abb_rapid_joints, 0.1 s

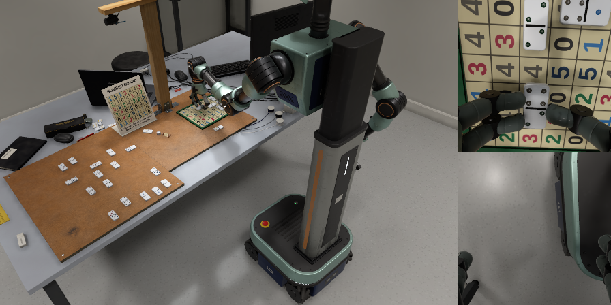R joints -46 10 78 14 -31 -89, 3 -310 446, 0 0 -100, 9 100 0, 126, tips 0 -75 146, 12 74 147, -12 74 147. L joints 38 -9 66 -7 -104 8, 602 165 788, 0 0 -100, -100 -8 0, 18, tips 0 19 130, 12 -16 131, -12 -16 131. Torso joints 656. Base. Camera -733 1007 1793, 61 -46 -64, -62 -78 -3
T_ROB_R: MoveAbsJ [-46.3,10.0,77.6,13.5,-31.5,-89.4], vmax, fine, tool0;
T_ROB_R: g_MoveTo 126.1;
T_ROB_R: Set_thumb [0.0,-74.9,145.6];
T_ROB_R: Set_index [11.5,73.6,146.7];
T_ROB_R: Set_middle [-11.5,73.6,146.7];
T_ROB_L: MoveAbsJ [38.1,-8.8,65.9,-7.3,-104.4,8.2], vmax, fine, tool0;
T_ROB_L: g_MoveTo 17.6;
T_ROB_L: Set_thumb [0.0,18.6,129.5];
T_ROB_L: Set_index [11.5,-16.1,130.7];
T_ROB_L: Set_middle [-11.5,-16.1,130.7];
Set_torso [655.6];
Set_base [0.0,0.0,0.0];

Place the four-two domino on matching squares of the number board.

T_ROB_L: MoveAbsJ [39.4,-10.2,63.6,-8.2,-103.1,9.2], vmax, fine, tool0;
T_ROB_L: g_MoveTo 2.8;
T_ROB_L: Set_thumb [0.0,14.8,127.6];
T_ROB_L: Set_index [11.5,-13.4,129.6];
T_ROB_L: Set_middle [-11.5,-13.4,129.6];
Set_base [0.0,-0.1,0.0];
